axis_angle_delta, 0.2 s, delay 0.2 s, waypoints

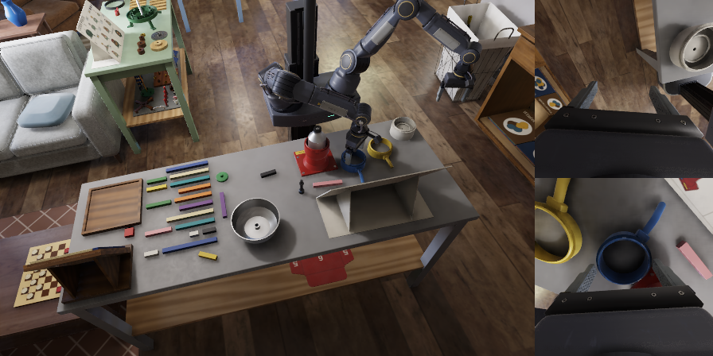R 484 61 66, 0 0 -100, 63 -77 0, 103. L 360 548 153, 0 0 -100, -35 -94 0, 95. Base. Camera 1367 -424 1151, -62 6 -78, 21 98 -8

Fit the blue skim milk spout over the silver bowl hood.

right position: 0.0 0.0 -1.2; rotation: -0.19 0.39 -0.90 0.7
left position: 0.1 -0.1 0.0
base: 0.0 0.0 0.0
